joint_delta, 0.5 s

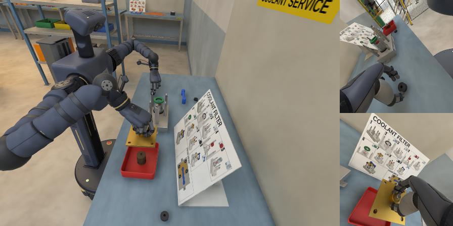R joints 103 83 -72 128 83 -88 46, 429 -337 1043, 0 0 -100, 100 -4 0, 20, tips 15 29 124, 24 64 126, 6 64 125, -10 43 56, -22 42 51. L joints 117 88 -119 137 106 -54 -28, 340 230 891, 0 0 -100, -32 95 0, 38, tips 15 -21 124, 24 -73 125, 7 -74 125, -10 -40 67, -21 -39 59. Torso joints 592. Base. Camera 571 -768 1497, -7 78 -62, 99 14 6

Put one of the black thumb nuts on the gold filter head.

R568424449523503471596485t503524492i498487496m500490496r500500500l500500500 L473498483496476529487499t500500500i500500500m500500500r500500500l501500500 B500500500
